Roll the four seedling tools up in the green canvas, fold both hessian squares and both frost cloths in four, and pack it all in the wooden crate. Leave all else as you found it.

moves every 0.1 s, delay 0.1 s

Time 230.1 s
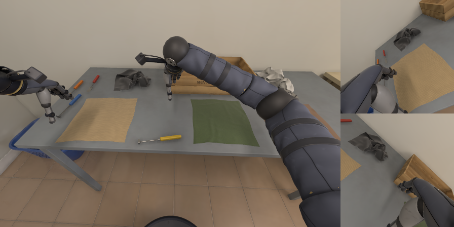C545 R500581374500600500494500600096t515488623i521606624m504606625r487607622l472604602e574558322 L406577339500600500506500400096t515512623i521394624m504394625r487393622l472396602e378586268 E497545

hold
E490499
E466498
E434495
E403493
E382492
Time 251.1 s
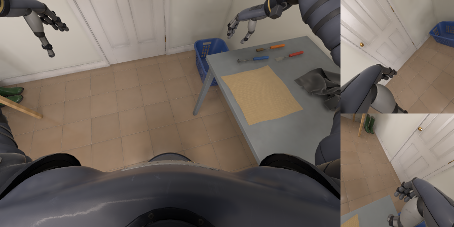C565 R575599393500600500421500561044t515517624i521577626m504577625r487577621l472579609e614557305 L412571351500600500501500400096t515512623i521394624m504394625r487393622l472396602e380581280 E500566

B545499464
R501502501500501500500 B551498459
R501501500e502496499 L501500501 B557498452
B562497449
B565497447
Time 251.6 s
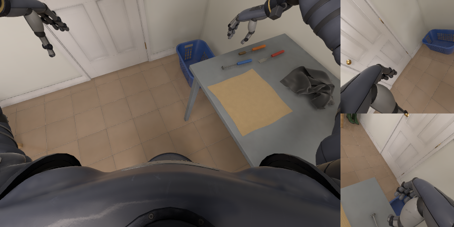C566 R575600392501600500421500562044t515517624i521577626m504577625r487577621l472579609e614556303 L412571351500600500501500400096t515512623i521394624m504394625r487393622l472396602e379581276 E500566

B567497446
B567497447
B565497447
B561497449
B557497453
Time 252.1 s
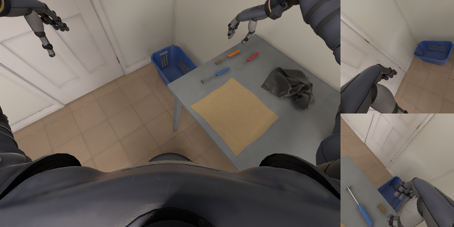C566 R575600392500600500421500562044t515517624i521577626m504577625r487577621l472579609e616556303 L412572351500600499501499400096t515512623i521394624m504394625r487393622l472396602e380580281 E500566

L501499498 B551498459
B544498466
B536498471
R499498498 L499499497 B527499479
B517499489
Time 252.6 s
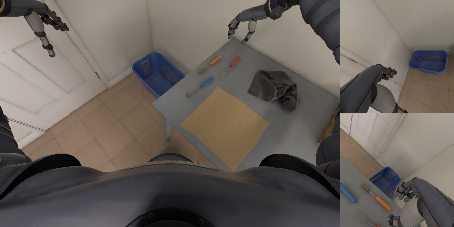C566 R575601392500600500421500562044t515517624i521577626m504577625r487577621l472579609e615556302 L412572350500600499500499400096t515512623i521394624m504394625r487393622l472396602e380580280 E500566

R498498498 L498499496 B507499495
L498499496
hold
R500499499
hold
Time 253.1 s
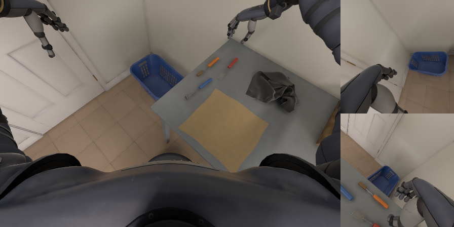C566 R575600393500600500421500562044t515517624i521577626m504577625r487577621l472579609e615556304 L412571350500600500500500400096t515512623i521394624m504394625r487393622l472396602e380581281 E500566

hold
hold
hold
R494509502500501500500 B500500500
R488522505500503500500t500501500i500499500r500499500l500499500
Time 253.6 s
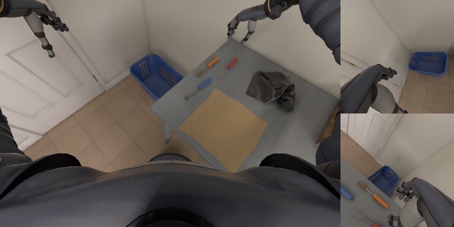C566 R574602393500600500422500562044t515517624i521577626m504577625r487577621l472579609e615557304 L412572350500600500501500400096t515512623i521394624m504394625r487393622l472396602e380581281 E500566

R481533508500504500500m500499500
R477539509500505500500m500499500r500498500l500498500
R477542509500505500500t501506499i500496499m500498499
R480542508500504500500t500502500i500498500m500497500r500498500l500498500
R486540506501503500500t501506500i500496500m500498500e486514507
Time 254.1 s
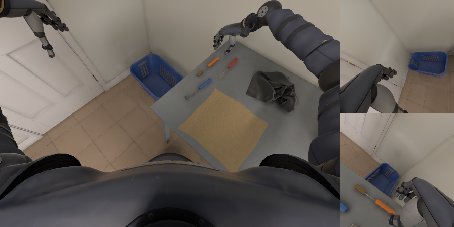C566 R562623397500600499427501568037t515521624i521573625m504575625r487575621l472577609e606566309 L412572350500600500501500400096t515512623i521394624m504394625r487393622l472396602e380581281 E500566

R492537504501502500500t500500501i500499500m500498500r500498500l500498500
R496532502t500504500i500497500
R498528501t500499500i499500500m500501500r500498500
R499523501i499500500m500499500
R499518500i500501500m500498500l500499500
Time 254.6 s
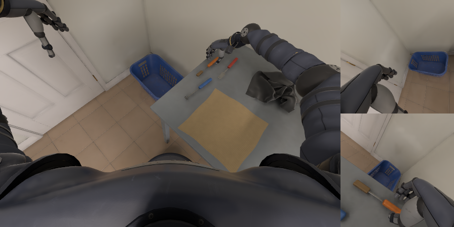C566 R560640399500600500428500570034t515523624i520571625m504574625r487572621l472575609e600573310 L412572350500600500501500400096t515512623i521394624m504394625r487393622l472396602e380581281 E500566

R500513500i501500500
R500507500
R500503500
hold
hold
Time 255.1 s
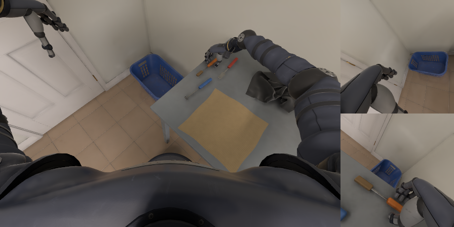C566 R560644399500600500428500570034t515522624i521572625m504571625r487572621l472574609e599576310 L412572350500600500501500400096t515512623i521394624m504394625r487393622l472396602e380581281 E500566

hold
Rt500508500i500492500m500492500r500492500l500491500
Rt500511500i500488500m500489500r500488500l500488500
Rt500511500i500488500m500489500r500489500l501489500
Rt500503499i499498499m500499500l501495500
Rt501511497i499495498m500499499r500496500l500496500
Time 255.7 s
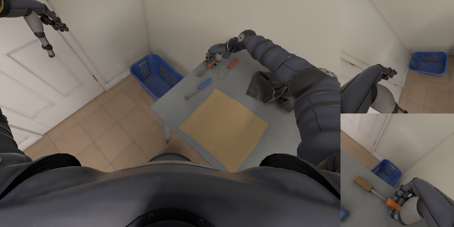C566 R560644399500600500428500570013t515532625i521561626m504561625r487560622l472562609e599576310 L412572350500600500501500400096t515512623i521394624m504394625r487393622l472396602e380581281 E500566

Rt502520493i499490496m500496498l500498500
Rt502523492i500487496m500494498r501496499
Rt501520492i500486495r501495498
Rt501521492i499484495m500494498l500498500
hold
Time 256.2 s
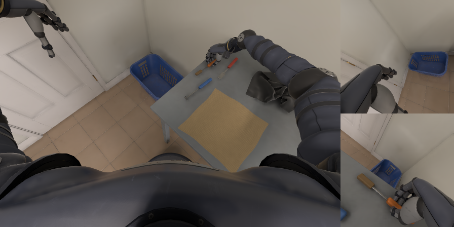C566 R560644399500600500428500570010t516535624i521561625m504560624r488558622l472559609e599575310 L412572350500600500501500400096t515512623i521394624m504394625r487393622l472396602e380581281 E500566

Ri499485495
hold
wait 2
Re498509497
Re495516495
Re494517495
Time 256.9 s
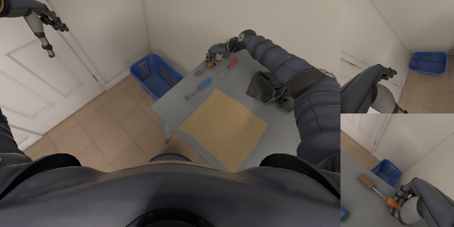C566 R560644399500600500428500570010t516535624i521561626m504559625r488557621l472557609e598579309 L412572350500600500501500400096t515512623i521394624m504394625r487393622l472396602e380580281 E500566

Re493516496
Re492516496
Re491515496
Re489514497
Rt500522491m501495498r500497499e488514497
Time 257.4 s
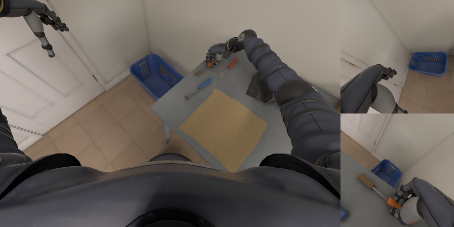C566 R560644399500600500428500570010t516535624i521561626m504559625r488557621l472557609e594586307 L412572350500600500501500400096t515512623i521394624m504394625r487393622l472396602e380581281 E500566

Re487514497
Re486513498
Re485512499
Re484512499
Re484511499
